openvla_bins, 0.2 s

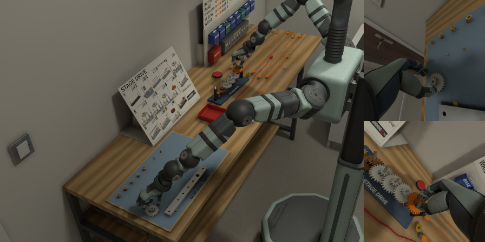R 289 -283 2118, 7 79 61, -83 -29 47, 6, tips 13 28 104, 20 46 105, 5 46 105, -8 34 52. L -113 306 1500, 7 79 61, 100 -8 -1, 40, tips 12 -13 104, 20 -65 105, 5 -66 105, -9 -34 55. Base. Camera 1203, -7 -79 -62

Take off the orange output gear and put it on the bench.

138 121 113 128 128 128 0 128 128 128 128 128 128 128 128 127 128 128 127 128 128 128 128 128 128 125 128 128 128 128 128 128 128 128 128 128 128 128 128 128 128
